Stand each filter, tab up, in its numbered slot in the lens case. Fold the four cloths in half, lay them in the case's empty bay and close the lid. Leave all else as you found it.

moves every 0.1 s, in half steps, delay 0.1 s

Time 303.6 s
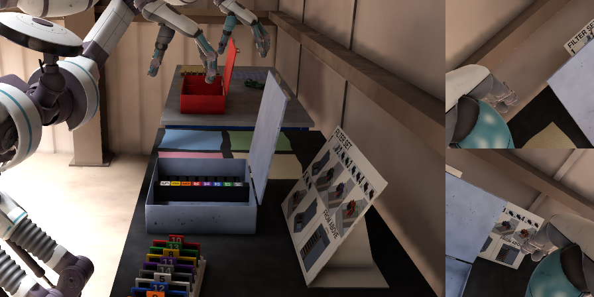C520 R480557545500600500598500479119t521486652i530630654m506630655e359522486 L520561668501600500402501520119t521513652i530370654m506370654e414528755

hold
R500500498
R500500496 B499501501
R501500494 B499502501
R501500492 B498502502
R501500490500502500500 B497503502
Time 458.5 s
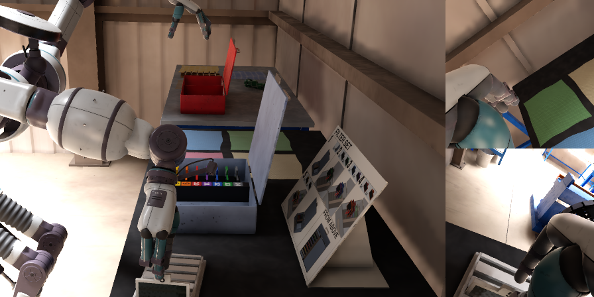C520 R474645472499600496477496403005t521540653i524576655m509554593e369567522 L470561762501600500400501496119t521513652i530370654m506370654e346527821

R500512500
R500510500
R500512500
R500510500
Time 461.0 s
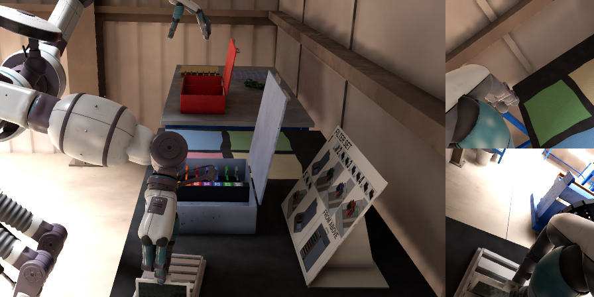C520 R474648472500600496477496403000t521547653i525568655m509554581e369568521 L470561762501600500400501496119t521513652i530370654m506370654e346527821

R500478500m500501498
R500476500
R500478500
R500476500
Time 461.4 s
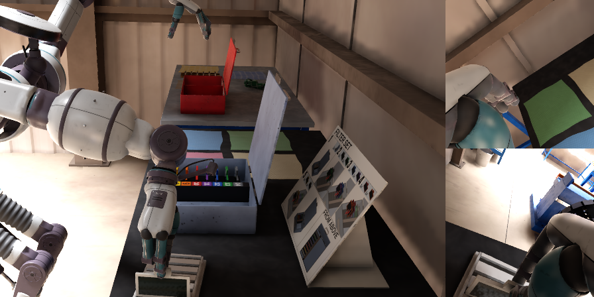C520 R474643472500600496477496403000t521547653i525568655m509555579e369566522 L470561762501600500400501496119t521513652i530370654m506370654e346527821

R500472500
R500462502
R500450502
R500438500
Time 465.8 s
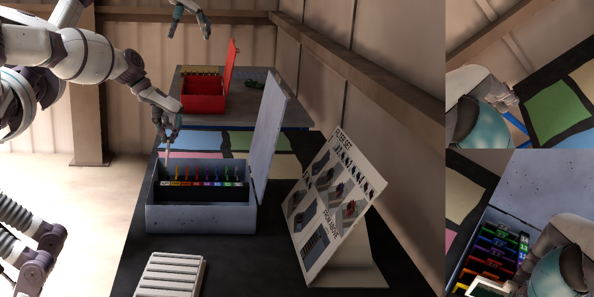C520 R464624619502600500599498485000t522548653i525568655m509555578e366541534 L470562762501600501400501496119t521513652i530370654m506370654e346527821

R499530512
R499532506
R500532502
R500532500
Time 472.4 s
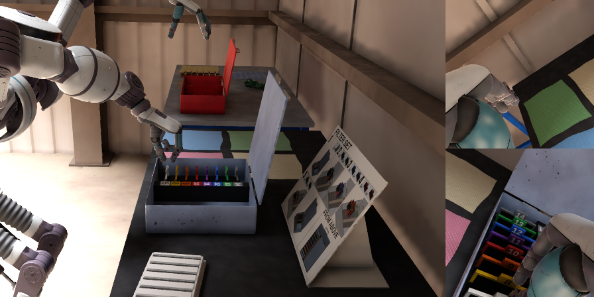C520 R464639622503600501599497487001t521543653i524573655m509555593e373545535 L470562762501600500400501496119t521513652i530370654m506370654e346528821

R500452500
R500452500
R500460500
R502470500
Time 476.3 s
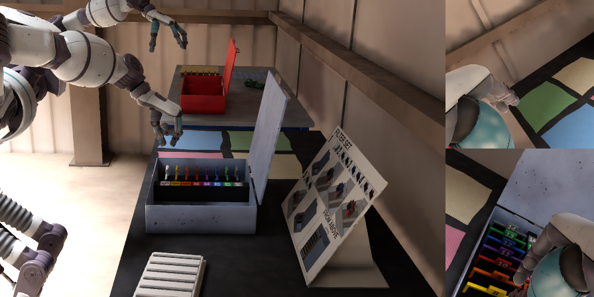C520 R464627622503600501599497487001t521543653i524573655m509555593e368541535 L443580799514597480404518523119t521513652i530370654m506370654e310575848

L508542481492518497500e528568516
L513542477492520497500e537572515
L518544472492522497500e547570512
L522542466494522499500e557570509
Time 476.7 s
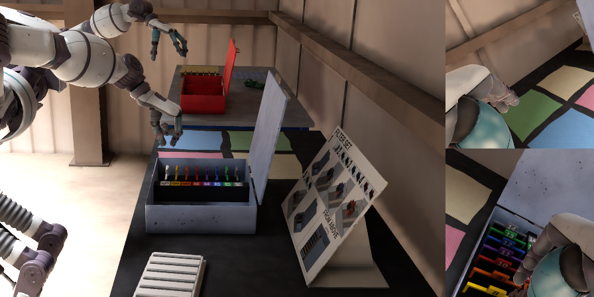C520 R464627622503600501599497487001t521543653i524573655m509555593e368541535 L445590795514595472410523536119t521513652i530370654m506370654e318593852

L525542459494522499500
Re500500500 L530540449494524499500e572568503
L531538441496526500500e581564498
L535534430498530500500e589558495
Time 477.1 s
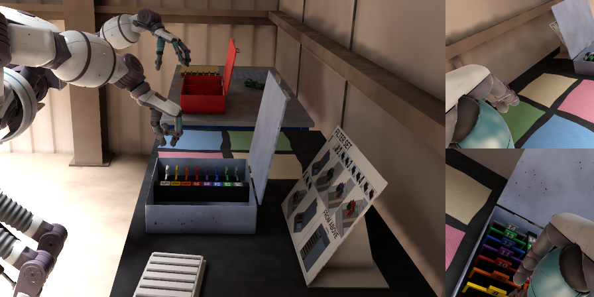C520 R464627622503600501599497487001t521543653i524573655m509555593e368541535 L450598787510594467416526548119t521514652i530370654m506370654e331606852

L535534424498530500500e592546489
L531522425500528498500e582532486
Re501506494 L528518421502528496500e587526480
L524514418504528497500e583518480
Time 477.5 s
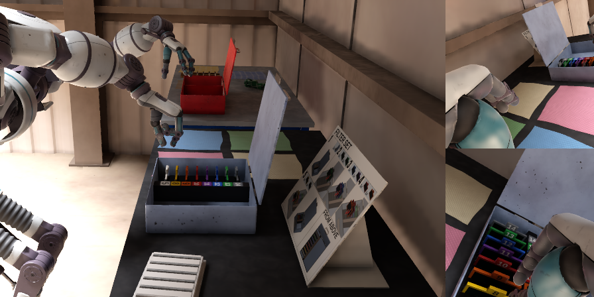C520 R464627622503600501599497487001t521543653i524573655m509555593e368541535 L457605770503594465429527565119t521514652i530370654m506370654e350613849

L522514416504528497500e584514476
L520508416506528497500e582504474
L518506418506526497500e582496470
L514504419508526497500e578490469
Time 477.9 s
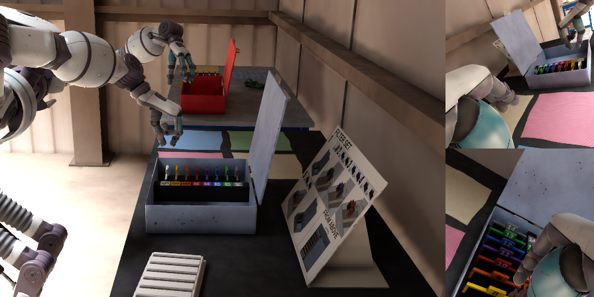C520 R464627622503600501599497487001t521543653i524573655m509555593e368541535 L461607753498595469445525579119t521514652i530370654m506370654e368615843

L512502419509526495500e570486470
L509500423509524495500e571482466
L505498426509524495500e567480466
L504498430511522495500e563478465
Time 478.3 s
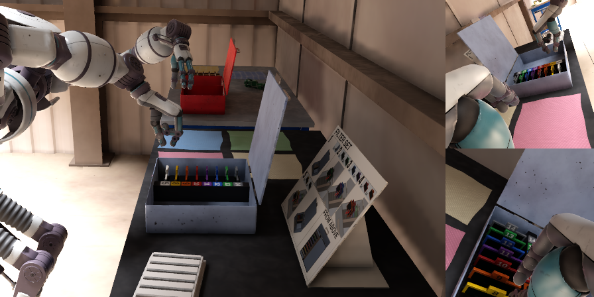C520 R464627622503600501599497487001t521543653i524573655m509555593e368542535 L463608737496597476461520590119t521514652i530370654m506370654e383611836

L502498434511520495500e557470465
L500498437511520495500e550472468
L499498443511520495500e549470466
L498500447511518495500e544472467
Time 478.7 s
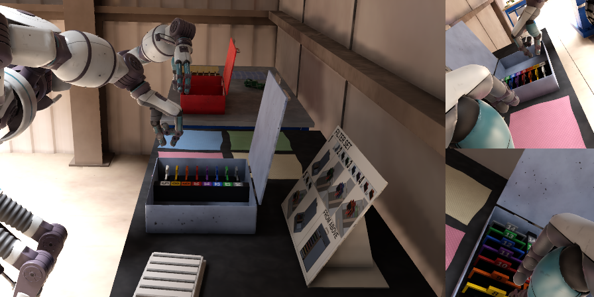C520 R464627622503600501599497487001t521543653i524573655m509555593e368542535 L463608723496599485476514596119t521514652i530370654m506370654e394605829

L498496451511516495500e538470470
L495500457509514495500e534474472
L496496463509512495500e529474473
L498498468508510497500e525474477
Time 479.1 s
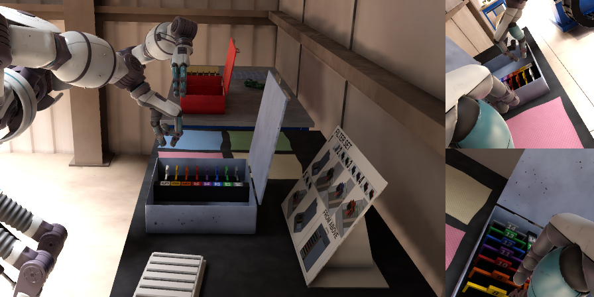C520 R464627621503600501599497487001t521543653i524573655m509555593e368541535 L463607714498600492487507599119t521514652i530370654m506370654e401599823

L497500471506510497500e521478480
L497502475506508499500e516480484
L498500482506508499500e514484486
L498498486504506498500e512486487
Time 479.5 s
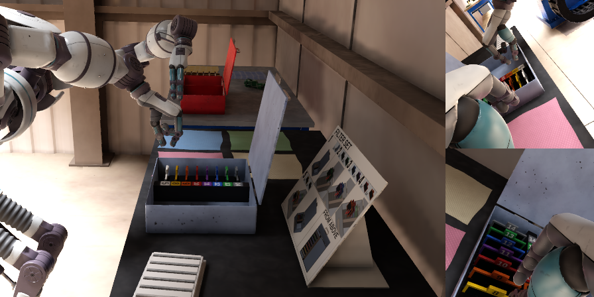C520 R464627622503600501599497487001t521543653i524573655m509555593e368541535 L462607708499600498494502600119t521514652i530370654m506370654e405595819

L497500490502504498500
L499500492
hold
hold
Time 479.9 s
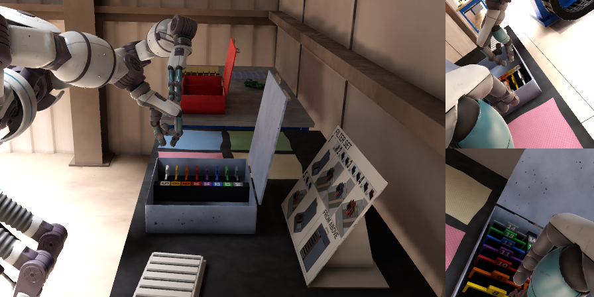C520 R464627622503600501599497487001t521543653i524573655m509555593e368542535 L462607706500600500497500600119t521514652i530370654m506370654e406594818

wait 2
R498500500502502500500
R496502502506502503500
R492502501510504503500e491502493
R490502503514506504500e487502492
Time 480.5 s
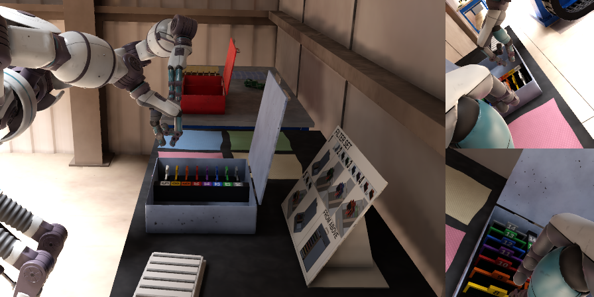C520 R463627622502600504599499486001t521543653i524573655m509555593e367542534 L462607706500600499497501600119t521514652i530370654m506370654e406594818

R487500505517508506500e483506488
R485500506521510509500e482512486
R483498508525512509500e478514481
R479498509529514510500e474518479
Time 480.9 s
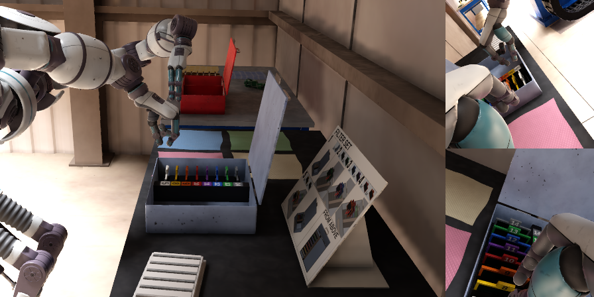C520 R460628624498599517598505479001t521543653i524573655m509555593e364544531 L462607706500600499497501600119t521514652i530370654m506370654e406594818

R476494513535516510500e471520476
R476492515539518513500e469524474
R478486517543520513500e467528474
R477484521546522516500e467532472
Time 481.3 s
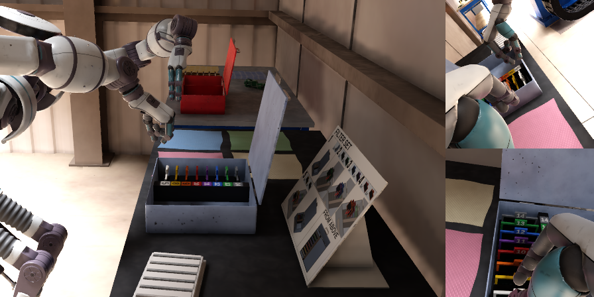C520 R455626628495591542594519471001t521543653i524573655m509555593e357549526 L462607706500600499497501600119t521514652i530370654m506370654e406594818

R477478523550524518500e465536472
R477472525554526521500e463540469
R479466526558526521500e463546469 L500500500502500500500
R483456526562526522500e464552467
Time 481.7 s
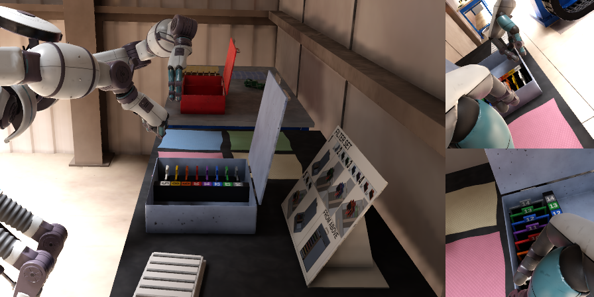C520 R450620634495568573584542466001t521543653i524573655m509555593e350557520 L462607706500600499497501600119t521514652i530370654m506370654e406594818

R485450522566528524500e465558470
R490444519569528529500e467564470
R494438517573528531500e471568472
R499434512575528533500e473574473
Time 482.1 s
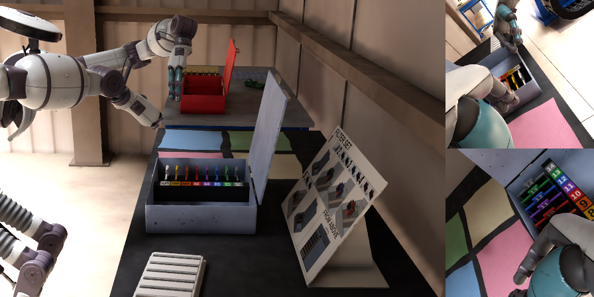C520 R448607640505526596568570478001t521543653i524573655m509555593e343569514 L462607706500600500497500600119t521514652i530370654m506370654e406594817

R502430504578528536500e477582475
R506428497580526540500e483584478
R511430489583524542500e486586480
R516434482585522547500e494590485
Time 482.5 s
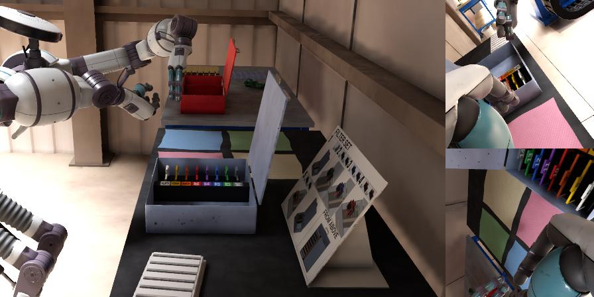C520 R450590640525475594545588512001t521543653i524573655m509555593e338584510 L462607706500600500497500600119t521514652i530370654m506370654e406594817

R519442474585520549500e497598488
R524452471586516553500e505600493 Le502498500
R528464471586512557500
R532478472585508561500
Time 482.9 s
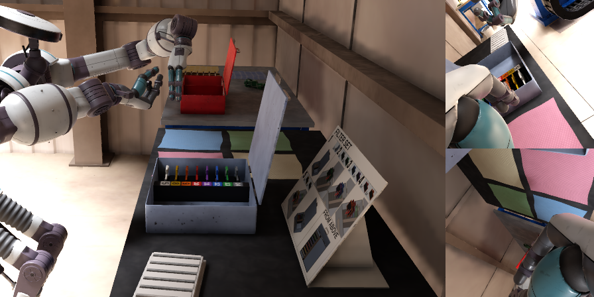C520 R454578635549442565523580555001t521543653i524573655m509555593e338598508 L462607706500600500497500600119t521514652i530370654m506370654e406594817

R533490478583506561500
R534502484579504562500
R535510490573502559500e542578515
R535512492562502554500e542564515
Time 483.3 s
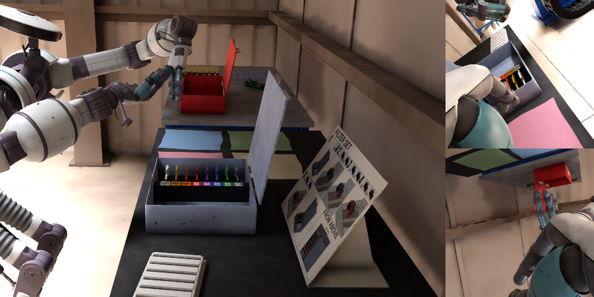C520 R464575627581446521497532595001t521543653i524573655m509555593e346620510 L462607706500600500497500600119t521514652i530370654m506370654e407594817

R535512492551502548500e542546517
R535510494541504545500e539526513
R532514498535504545500e537518511
R528518501531504542500e537512513
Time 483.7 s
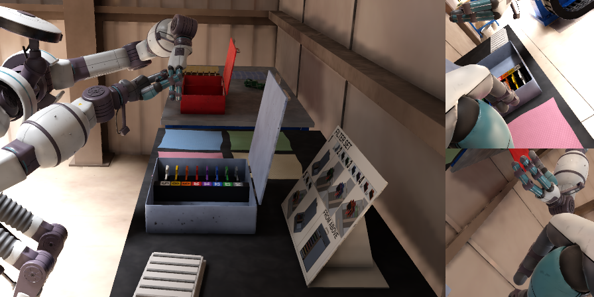C520 R472579625596473503495495600001t521543653i524573655m509555593e354627512 L462607706500600500497500600119t521514652i530370654m506370654e407594817

R523524507527502544500e537508513
R518528516525500545500
R511530522523498545500
R505532529521496545500
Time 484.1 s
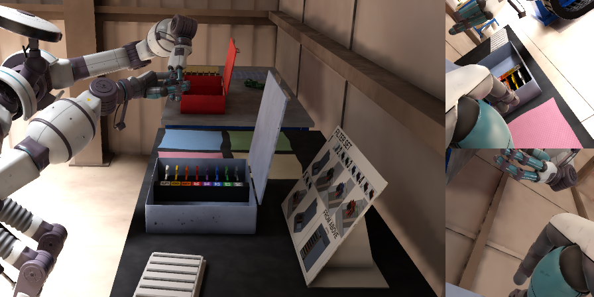C520 R477585627600504500501474597001t521543653i524573655m509555593e363629515 L462607706500600500497500600119t521514652i530370654m506370654e407594817

R496532532517496546500
R489532537513494546500
R483532540511492546500e541486513
R477532543509490543500e539484513
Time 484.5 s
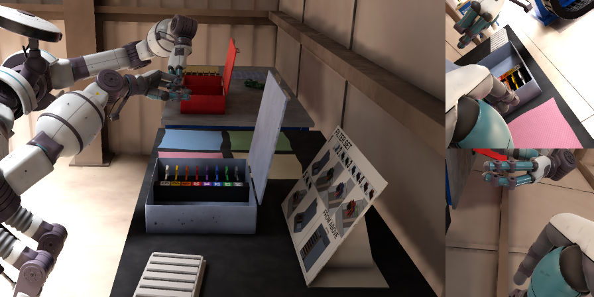C520 R475594634593535505508464593001t521543653i524573655m509555593e371627518 L462607706500600500497500600119t521514652i530370654m506370654e407594817

R469530543505490543500e538480515
R463528542503490543500e538482515
R459524541501488542500e540478517
R453524541497488542500e540480515
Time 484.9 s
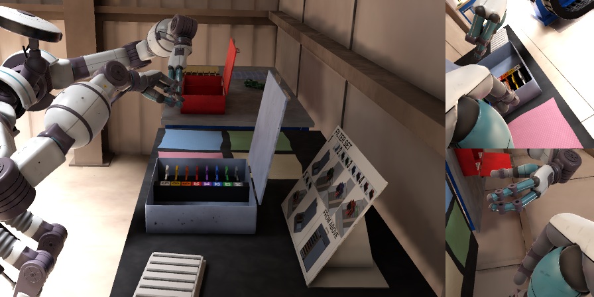C520 R468601644578561513513463592001t521543653i524573655m509555593e379624521 L462607706500600500497500600119t521514652i530370654m506370654e407594817

R449520536495488540500e538476517
R446518534493488537500e535476514
R444514529494488535500e531474514
R443512525492486533500e530474516
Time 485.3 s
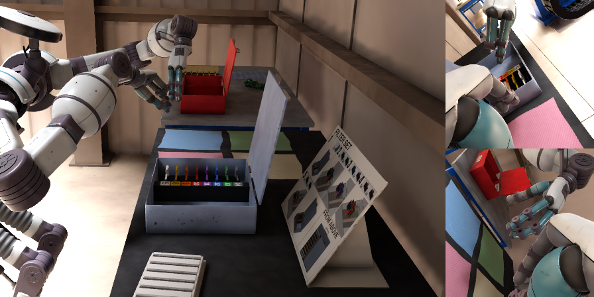C520 R456606652557580517514470594001t521543653i524573655m509555593e386618524 L462607706500600500497500600119t521514652i530370654m506370654e407594817

R443508521490486533500e529470514
R443506517490488531500e528470518
R444504515490488529500e524472515
R446504512489488527500e524474515
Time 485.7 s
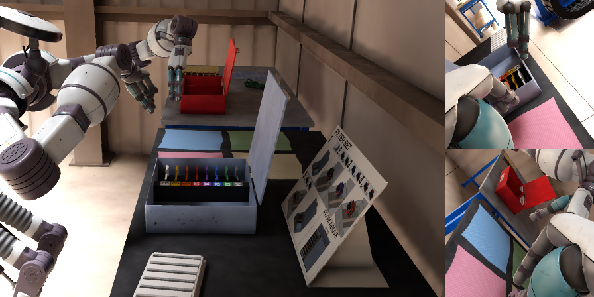C520 R443608657537592516511478597001t521543653i524573655m509555593e392613527 L462607706500600500497500600119t521514652i530370654m506370654e407594817

R449500506489490525500e522476515
R451498504489490523500e520476515
R453498502489490521500e517476512
R458496501490490519500e515478510
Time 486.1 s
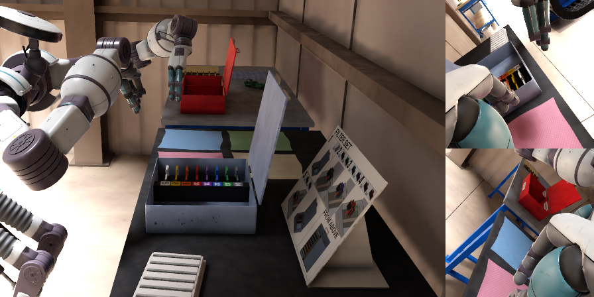C520 R432609658519597511506487599001t521543653i524573655m509555593e396607529 L462607706500600500497500600119t521514652i530370654m506370654e407594817

R462496499490492517500e515478512
R466496498490492515500e511480507
R470496498490492513500e511482507
R474496497493494511500e507482507
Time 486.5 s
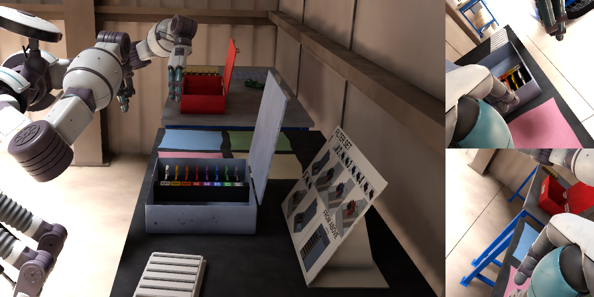C520 R423608658508600505501495600001t521543653i524573655m509555593e398603531 L462607706500600500497500600119t521514652i530370654m506370654e407594817

R478496497493496509500
R482496498495496507500
R486496498495496505500
R490498499498498504500
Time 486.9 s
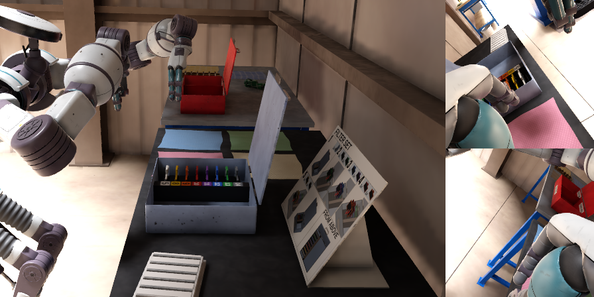C520 R418607657502600501498499600001t521543653i524573655m509555593e399601532 L462607706500600500497500600119t521514652i530370654m506370654e407594817

hold
R498500500500500502500
hold
hold
